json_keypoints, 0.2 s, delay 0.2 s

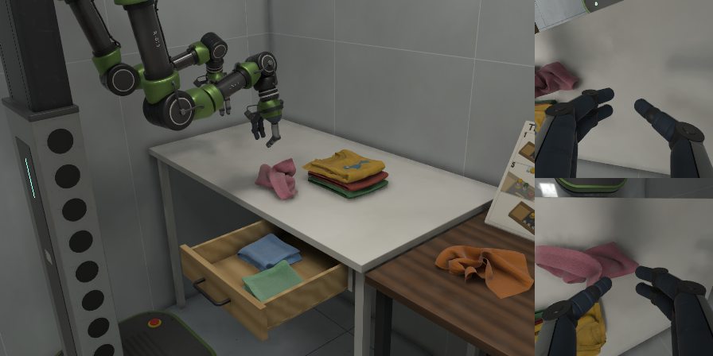R 493 -139 947, 8 39 -92, 0 92 39, 29, tips 0 -24 146, 12 22 146, -12 22 146. L 550 173 967, -1 -26 -96, 31 92 -25, 25, tips 0 22 146, 12 -20 147, -12 -21 147. Base. Camera -476 -1414 1479, 56 73 -38, 78 -62 -5
{"right": {"points": [484.3, -186.1, 1057.2, 493.5, -161.8, 937.6, 493.3, -117.1, 956.5], "thumb": [0.0, -23.6, 146.0], "index": [11.5, 22.4, 146.2], "middle": [-11.5, 21.7, 146.5]}, "left": {"points": [550.7, 204.3, 1082.4, 557.0, 193.4, 961.0, 543.0, 152.0, 972.3], "thumb": [0.0, 21.7, 145.7], "index": [11.5, -20.4, 146.8], "middle": [-11.5, -20.6, 146.8]}, "base": [0.0, 0.0, 0.000]}

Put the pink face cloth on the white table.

{"right": {"points": [482.8, -185.8, 1058.0, 492.1, -161.2, 938.4, 491.9, -116.9, 957.2], "thumb": [0.0, -23.5, 146.0], "index": [11.5, 22.0, 146.2], "middle": [-11.5, 22.0, 146.5]}, "left": {"points": [549.1, 204.7, 1083.1, 555.5, 193.7, 961.7, 541.5, 152.5, 973.0], "thumb": [0.0, 21.4, 145.6], "index": [11.5, -19.9, 146.8], "middle": [-11.5, -19.9, 146.7]}, "base": [22.5, 10.2, 0.002]}
